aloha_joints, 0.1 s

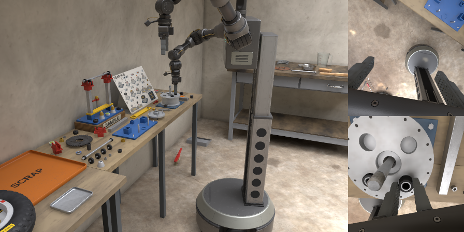R joints 72 51 -106 89 -60 -11 128, 472 -411 102, -1 0 -100, -2 -100 0, 24. L joints -27 139 39 112 -71 39 147, 449 374 541, 0 0 -100, 0 -100 0, 110. Torso joints 908. Base. Camera 241 1953 785, 10 -93 -35, -99 -10 0
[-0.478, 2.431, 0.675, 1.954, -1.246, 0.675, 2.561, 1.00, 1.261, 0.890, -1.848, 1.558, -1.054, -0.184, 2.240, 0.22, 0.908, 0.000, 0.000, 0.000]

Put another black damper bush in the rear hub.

[-0.478, 2.431, 0.675, 1.954, -1.246, 0.676, 2.562, 1.00, 1.239, 0.881, -1.848, 1.534, -1.032, -0.189, 2.225, 0.00, 0.908, 0.000, 0.000, 0.000]
